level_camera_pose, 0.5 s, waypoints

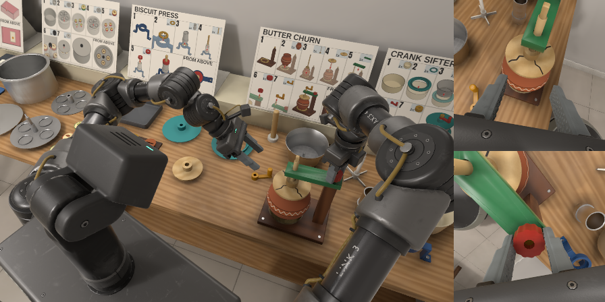R 281 678 531, 0 100 0, 76 0 66, 36. L 74 680 595, 70 69 -16, -22 1 -97, 56. Camera 931, -1 74 67, 100 1 0
R570670383500600500576500566036 L519670399570569484478501403056

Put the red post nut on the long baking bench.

R570669383500600500502500600026
